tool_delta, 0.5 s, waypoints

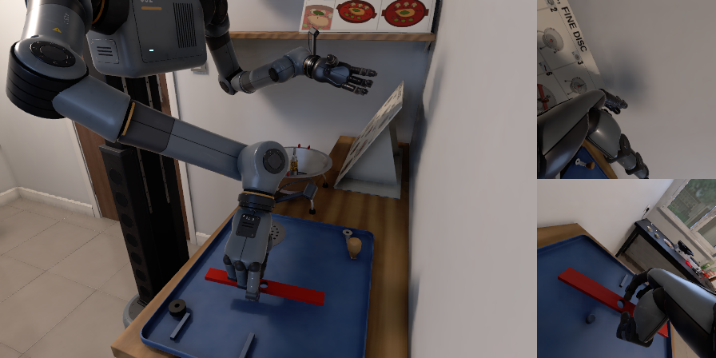R -27 422 411, 0 100 1, -31 1 -95, 10, tips 17 28 107, 25 63 109, 6 45 64, -14 43 57. L 205 113 831, 8 -17 -98, -91 -42 0, 96, tips 17 13 122, 29 -106 123, 6 -107 125, -18 -107 121. Base. Camera 467, 0 45 89, 100 1 0

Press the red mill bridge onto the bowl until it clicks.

R491399457501500458490t501504498i500494497m500500500r500500499 L500500500 B500500500
